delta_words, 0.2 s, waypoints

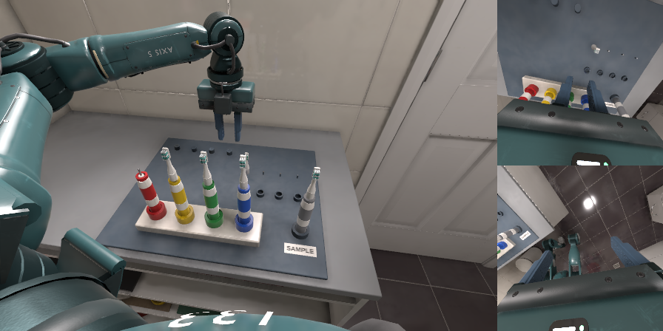R 413 144 107, 0 100 0, 88 0 -48, 110. L -45 305 446, 0 100 0, 99 0 -15, 28. Base. Head 29 42. Camera 485, 0 67 74, 100 0 0

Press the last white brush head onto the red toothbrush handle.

R right 0 L right 40 down 60 away 45 tipaway 0 B500500500 E495500
